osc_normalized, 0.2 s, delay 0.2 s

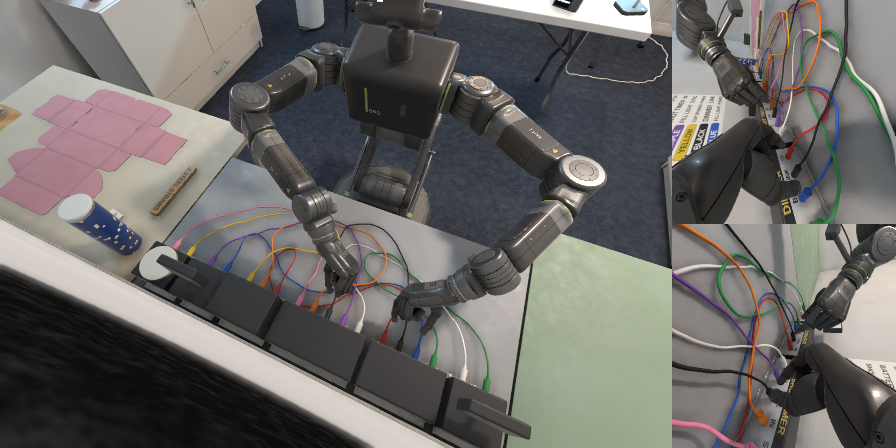R 684 71 68, 67 -1 -74, 1 100 0, 1, tips 18 34 124, 17 56 125, 6 44 68, -10 40 61, -21 40 55. L 684 259 67, 67 0 -74, 0 100 0, 34, tips 15 -13 124, 15 -81 125, 6 -44 71, -10 -41 63, -21 -39 58. Base. Camera 872 183 789, -44 -22 -87, -40 91 -3

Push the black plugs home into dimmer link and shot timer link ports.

[-0.204, -0.043, 0.132, 0.000, 0.000, 0.000, 0.29, -0.001, -0.065, 0.000, -0.001, 0.067, 0.001, 0.000, 0.002, 0.007, 0.000, 0.000, 0.006, -0.001, -0.001, 0.006, -0.207, 0.040, 0.131, 0.000, 0.000, 0.000, 0.22, 0.000, 0.000, 0.000, 0.000, 0.000, 0.000, 0.000, 0.000, 0.000, 0.000, 0.000, 0.000, 0.000, 0.000, 0.000, 0.000, 0.000, 0.000]
